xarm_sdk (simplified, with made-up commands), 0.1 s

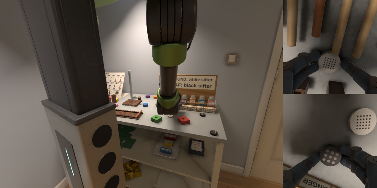R 598 3 17, 0 -1 -100, -76 65 -1, 34, tips 0 -26 146, 12 26 147, -12 25 147. L 368 755 17, 0 0 -100, -37 93 0, 36, tips 0 28 145, 12 -25 147, -12 -26 147. Base. Camera -277 -403 478, 73 61 -31, 63 -78 -6
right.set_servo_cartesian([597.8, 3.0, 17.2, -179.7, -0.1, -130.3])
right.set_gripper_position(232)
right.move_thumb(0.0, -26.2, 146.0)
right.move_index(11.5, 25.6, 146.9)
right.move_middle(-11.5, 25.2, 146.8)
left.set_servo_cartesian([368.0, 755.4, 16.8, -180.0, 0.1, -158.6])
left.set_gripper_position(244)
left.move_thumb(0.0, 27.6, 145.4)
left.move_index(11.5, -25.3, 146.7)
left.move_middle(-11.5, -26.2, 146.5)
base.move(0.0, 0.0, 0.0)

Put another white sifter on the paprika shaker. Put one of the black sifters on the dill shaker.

right.set_servo_cartesian([597.1, 2.4, 19.4, -179.7, -0.2, -130.3])
right.set_gripper_position(124)
right.move_thumb(0.0, -19.0, 144.1)
right.move_index(11.5, 22.4, 146.6)
right.move_middle(-11.5, 23.2, 146.2)
left.set_servo_cartesian([367.9, 756.1, 20.4, -180.1, 0.0, -158.6])
left.set_gripper_position(129)
left.move_thumb(0.0, 21.0, 143.9)
left.move_index(11.5, -22.4, 145.7)
left.move_middle(-11.5, -21.5, 145.5)
base.move(0.1, 0.0, 0.0)
